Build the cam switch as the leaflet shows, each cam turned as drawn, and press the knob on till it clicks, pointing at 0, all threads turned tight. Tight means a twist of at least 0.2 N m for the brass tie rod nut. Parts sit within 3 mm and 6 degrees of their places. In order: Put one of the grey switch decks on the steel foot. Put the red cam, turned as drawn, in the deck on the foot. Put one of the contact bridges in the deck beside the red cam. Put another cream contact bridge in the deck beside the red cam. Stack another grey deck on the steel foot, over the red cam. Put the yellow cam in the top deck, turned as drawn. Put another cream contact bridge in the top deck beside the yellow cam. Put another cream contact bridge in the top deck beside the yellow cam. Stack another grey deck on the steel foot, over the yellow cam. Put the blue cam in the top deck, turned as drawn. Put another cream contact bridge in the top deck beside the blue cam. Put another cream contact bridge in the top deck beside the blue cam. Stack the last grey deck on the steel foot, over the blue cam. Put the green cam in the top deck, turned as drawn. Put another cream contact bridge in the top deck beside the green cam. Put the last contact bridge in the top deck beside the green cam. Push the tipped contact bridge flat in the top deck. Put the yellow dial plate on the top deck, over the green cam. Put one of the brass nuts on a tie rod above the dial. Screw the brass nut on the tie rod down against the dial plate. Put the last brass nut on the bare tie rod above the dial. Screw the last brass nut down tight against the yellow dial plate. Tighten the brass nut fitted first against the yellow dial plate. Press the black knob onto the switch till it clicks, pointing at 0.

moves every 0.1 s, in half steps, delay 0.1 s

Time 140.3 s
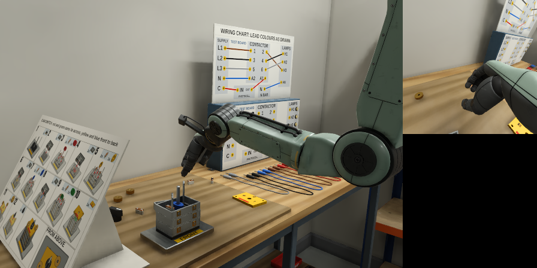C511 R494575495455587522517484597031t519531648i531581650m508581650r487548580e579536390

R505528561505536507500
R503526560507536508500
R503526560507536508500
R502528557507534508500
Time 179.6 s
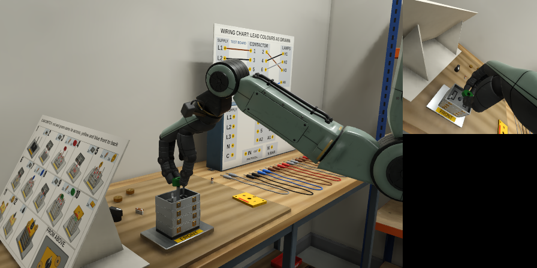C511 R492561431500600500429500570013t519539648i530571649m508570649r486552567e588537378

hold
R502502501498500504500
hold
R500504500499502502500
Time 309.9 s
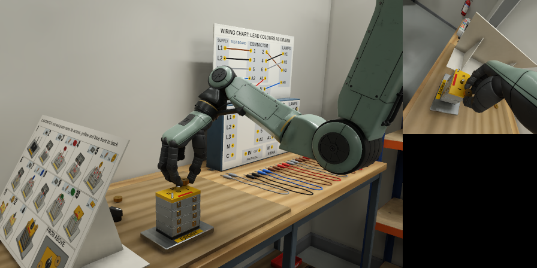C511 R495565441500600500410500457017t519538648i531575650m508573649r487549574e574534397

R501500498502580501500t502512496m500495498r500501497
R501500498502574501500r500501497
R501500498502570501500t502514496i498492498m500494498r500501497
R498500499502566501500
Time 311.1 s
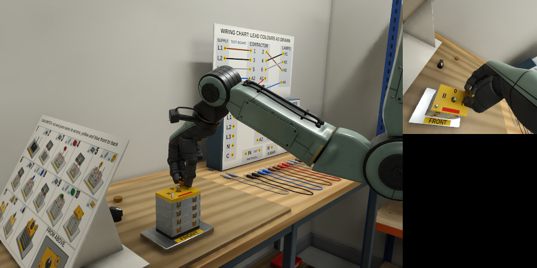C511 R495565440500600500458500591016t518538648i531574650m508572649r487551567e585537380

R498500499499572497500
R497500501498568499500t502511498i499494499m500497499
R497500501500552500500t501503499i500498499m500499499
R499498502500534500500t500499500i500501500m500501500
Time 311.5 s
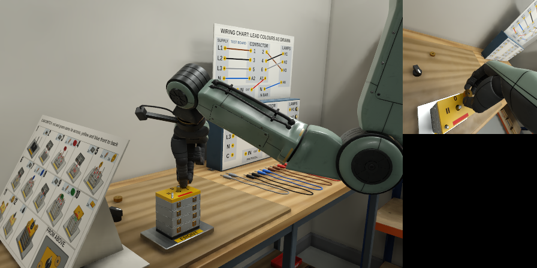C511 R495565440500600501511500599016t518538648i530574650m508572649r487551567e573536383

R499500502498516499500
Rt501500500i500501500m500501500
Rt501500500i500502500m500501500
R500500500t501499500i500503500m500502500
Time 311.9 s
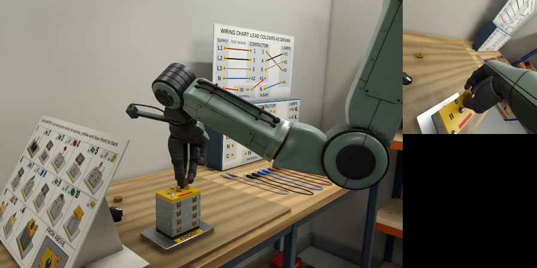C511 R494565441500600501526499597020t518535648i531575650m508574649r487551567e569535384

Rt501498500m500502500
R500500500500486500500
R500500500500470500500
R503500499500452500500t501500500m500502500r500498505
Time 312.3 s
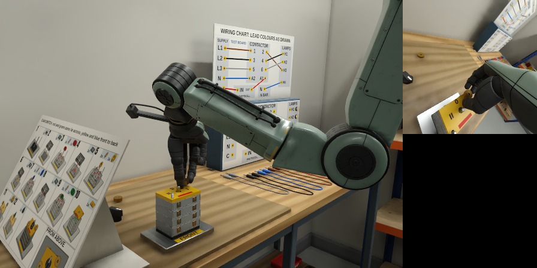C511 R494565441500600500522500598024t519534648i531578650m508576649r487551567e570535384

R503500499500438500500r500497508
R503500499500430500500m500502500r500498509
R502500501500428500500i500501500r500499507
R502500501499430502500m500501501
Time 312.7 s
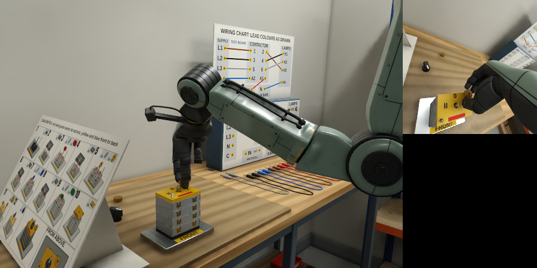C511 R495565440501600500479500598025t519534648i531578650m508578649r487549575e580537381

R500500500499434502500r500500502
R500500500499434502500r500500501
R502500501500436500500
R502500501499438502500
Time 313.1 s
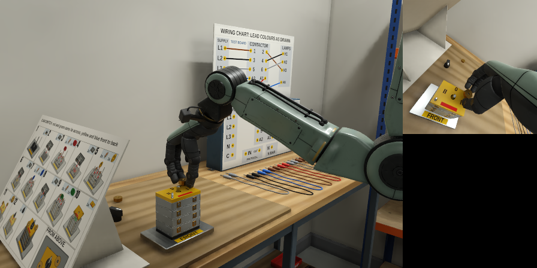C511 R495565440501600500433501574026t519534648i531579650m508579650r487548579e587537379

R500500500499438502500
R499500502500436500500
R501500503500434500500
R501500503500432500500
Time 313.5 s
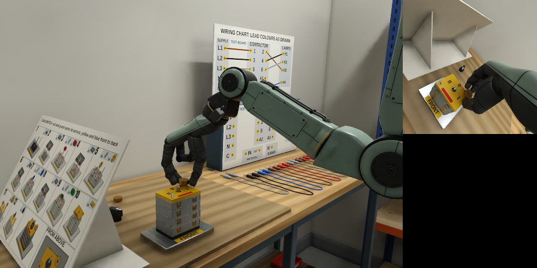C511 R495565441501600501406500535026t519534648i531579650m508579650r487548579e586537382

R499500502498428499500
R499500502498422499500t500502500i500498500m500497500
R501500503498416499500t500504500i500495500m500495500
R501500503498416499500t500501500i500498500m500499499
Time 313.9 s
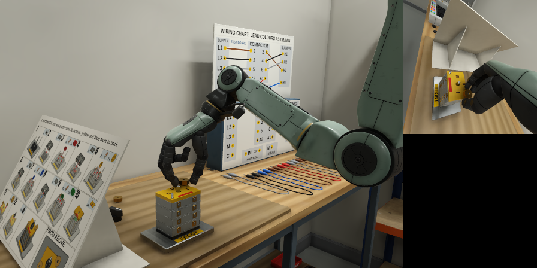C511 R495565441500600501404500473024t519535648i531578650m508577650r487548579e576535395

R500500500498426499500t500504499i500498499m500498499
R500500500498448499500t501509498i499496499m500496498r500500497
R500500500499486497500t501514496i499493498m500493498r500500496
R501500498499522497500
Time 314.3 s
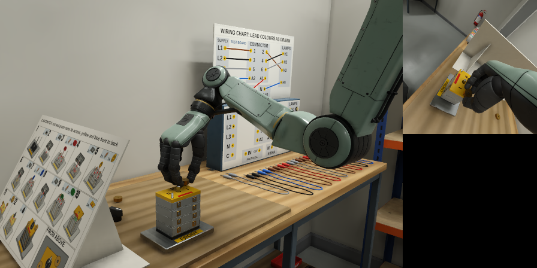C511 R495565441499600500426500433019t520538648i531576650m508574649r487548579e569531403

R501500498500550500500t500510497r500500497
R501500498500568500500t501508498i499495499m500497499r500500497
R501500498500578500500t502509498r500500497
R501500498502582501500t502512497i499493498m500495498r500501497
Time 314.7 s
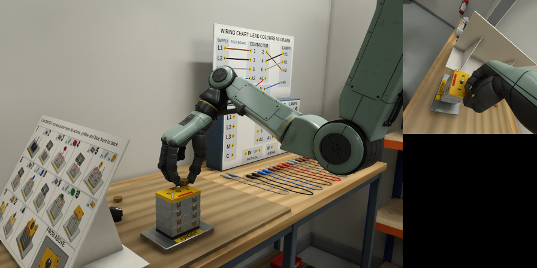C511 R495565441500600500406500467017t519539648i531575650m508573649r487548573e577535393

R501500498502578501500r500501497
R501500498502572501500t502514496i499492498m500494498r500501497
R499500497502570501500r500501497
R498500499502568501500
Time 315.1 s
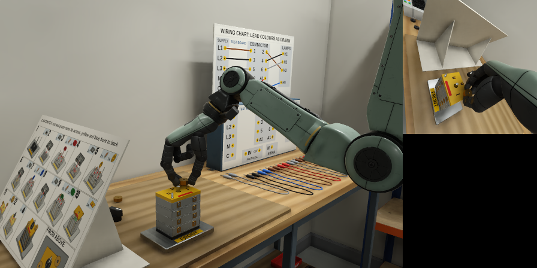C511 R495565441500600500403500523016t519539648i531575650m508573649r487550570e585537382

R498500499500564500500
R498500499501564498500r500502499
R498500499503566499500
R498500499502564501500
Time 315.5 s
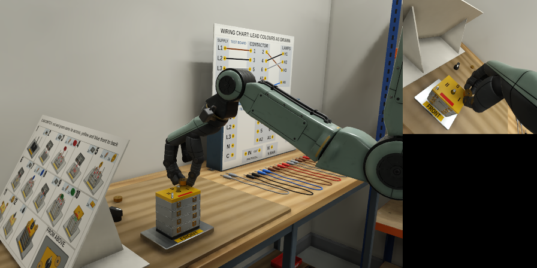C511 R495565441500600500422501562016t519539648i531575650m508573649r487551568e587537380

R498500499500564500500
R498500499501568498500
R497500501501572498500t503513497i499493498m499495498
R497500501501574498500
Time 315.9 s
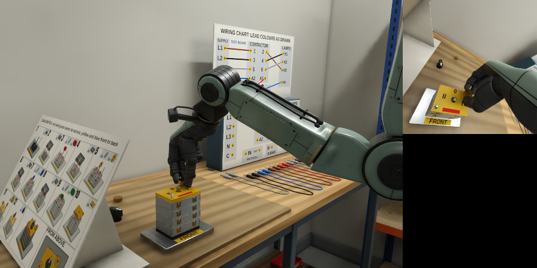C511 R495565440500600500461500592016t519539648i531575650m508573649r487552567e584537380

R497500501501572498500
R497500501501564498500t502508498i499496499m500497499
R499500502501548498500t500502500i500499500m500499500
R499500502500532500500t500499500i500501500m501500500
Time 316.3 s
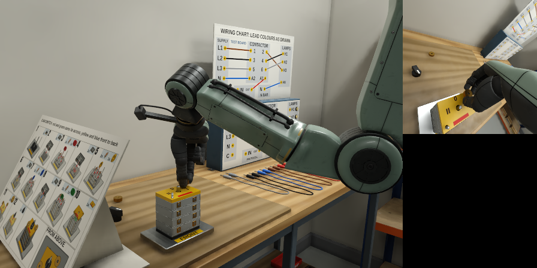C511 R494565440500600501516499599017t519538648i531574650m508573649r487552567e571535384

Rm500501500
R500500500499504497500t501500500i500501500m500501500
Rt501500500i500502500m500502500
Rt501498500i500503500m500503500
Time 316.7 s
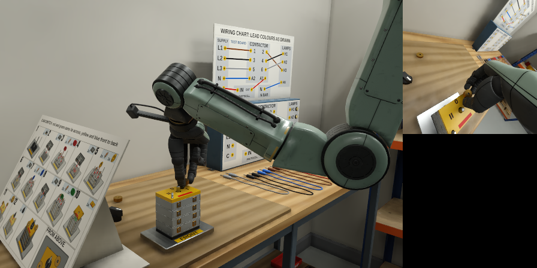C511 R495565440500600500526500596020t518536649i531576650m508574649r487552567e568535384

R500500500500496500500t501498499
R500500500500486500500t501498499
R500500500500470500500t500499500m500501500r500498503
R502500501500450500500m500502500r500497507
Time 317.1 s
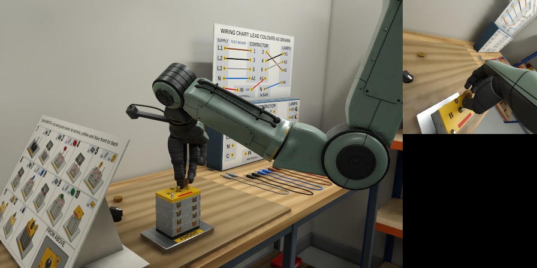C511 R494565440501600500522500598025t519534648i531578650m508577649r487552567e569535384

R503500499499436502500r500497508
R503500499499430502500r500499507
R502500501500428500500r500500505
R502500501502430501500r500500503
